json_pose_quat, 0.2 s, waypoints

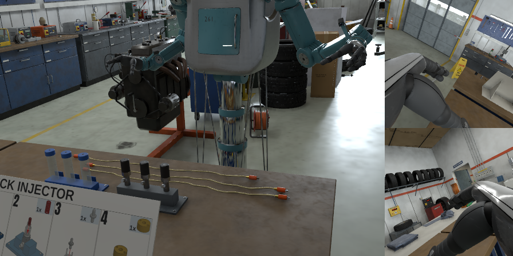R 302 -402 324, 94 25 -23, 33 -85 41, 96, tips 15 -12 123, 21 106 124, 4 106 125. L 330 529 395, 75 -53 -39, -60 -80 -6, 96, tips 15 12 123, 21 -106 124, 4 -106 125. Base. Camera 1568 773 630, -79 -51 -34, -52 85 -5
{"right": {"position": [0.302, -0.402, 0.324], "rotation": [0.052, 0.738, 0.268, 0.617], "gripper": 0.096, "thumb": [0.015, -0.012, 0.123], "index": [0.021, 0.106, 0.124], "middle": [0.004, 0.106, 0.125]}, "left": {"position": [0.330, 0.529, 0.395], "rotation": [0.151, 0.785, -0.277, 0.533], "gripper": 0.096, "thumb": [0.015, 0.012, 0.123], "index": [0.021, -0.106, 0.124], "middle": [0.004, -0.106, 0.125]}, "base": [0.000, 0.000, 0.000]}

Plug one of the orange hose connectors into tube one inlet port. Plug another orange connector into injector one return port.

{"left": {"position": [0.331, 0.528, 0.395]}, "base": [0.022, -0.053, 0.036]}
